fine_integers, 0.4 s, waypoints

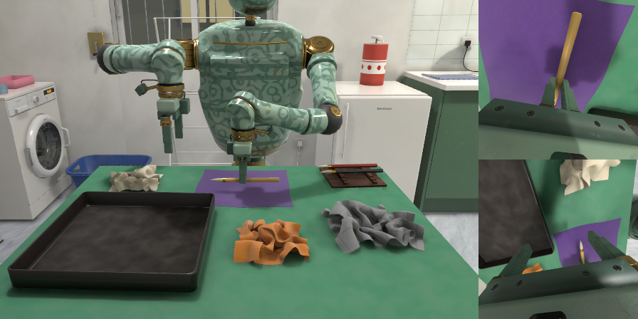R 538 -183 177, -1 -1 -100, -100 0 1, 110. L 470 -3 44, -1 0 -100, 100 0 -1, 12. Base. Camera 1461 57 479, -93 -7 -36, -7 100 -1
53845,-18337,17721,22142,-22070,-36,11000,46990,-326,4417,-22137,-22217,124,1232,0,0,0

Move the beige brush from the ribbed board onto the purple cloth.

53836,-18320,17742,22140,-22071,-36,11000,47037,-418,4196,-22150,-22263,105,24,-1,10,0
